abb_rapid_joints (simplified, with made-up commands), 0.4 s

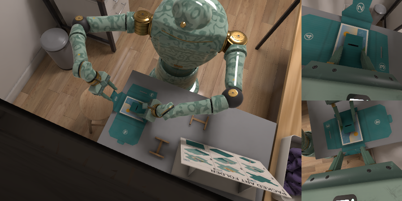R joints 119 73 -89 104 -89 95 -79, 522 -299 114, 6 52 -85, 99 -14 -1, 54. L joints 115 8 -108 83 -63 42 -53, 542 -143 24, -8 -70 -71, -99 12 -1, 53. Torso joints 144. Base. Camera 850 -17 1075, -33 -8 -94, -26 97 1
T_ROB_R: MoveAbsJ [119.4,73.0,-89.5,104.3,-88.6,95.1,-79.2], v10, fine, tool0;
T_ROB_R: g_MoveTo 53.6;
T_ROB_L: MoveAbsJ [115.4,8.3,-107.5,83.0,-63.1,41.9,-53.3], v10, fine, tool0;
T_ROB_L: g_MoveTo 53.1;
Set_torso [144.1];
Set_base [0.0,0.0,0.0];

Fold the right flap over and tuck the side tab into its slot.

T_ROB_R: MoveAbsJ [115.1,70.8,-86.1,105.9,-81.2,85.7,-74.3], v150, fine, tool0;
T_ROB_R: g_MoveTo 50.3;
T_ROB_L: MoveAbsJ [115.0,7.8,-108.1,82.6,-63.4,41.9,-53.4], v20, fine, tool0;
T_ROB_L: g_MoveTo 48.3;
Set_base [0.0,0.1,0.0];
